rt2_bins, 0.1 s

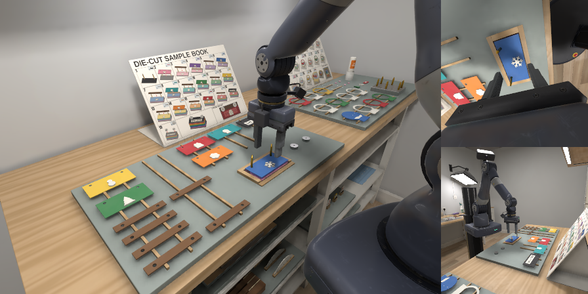R 442 72 84, 1 0 -100, -93 -36 -1, 57. Base. Camera -64 402 428, 81 -31 -50, -37 -93 -2

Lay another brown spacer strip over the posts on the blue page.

0 119 141 130 128 128 128 188 128 128 128
